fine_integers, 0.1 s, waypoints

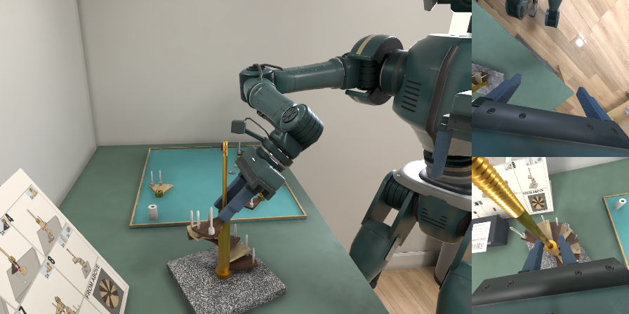R 588 -154 170, 61 -28 -74, -42 -91 0, 32. L 379 174 292, 0 0 -100, 0 100 0, 110. Base. Camera 936 307 504, -59 -72 -37, -78 62 2
58754,-15414,16976,27264,-6049,10610,3151,37868,17367,29161,-19,31404,0,11000,0,0,0

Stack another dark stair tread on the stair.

58755,-15406,16933,27219,-6148,10523,3683,37867,17362,29183,-19,31404,1,11000,69,19,0
